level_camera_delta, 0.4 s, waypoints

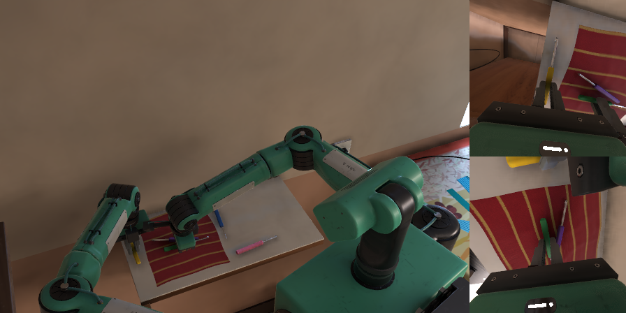R -153 1161 950, -11 95 28, -33 -30 89, 11. L -286 1148 922, 1 100 0, 90 -1 43, 11. Camera 1184, 0 65 76, 100 -1 0

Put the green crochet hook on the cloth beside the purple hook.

R500499500500500500519 L500500500500500500497
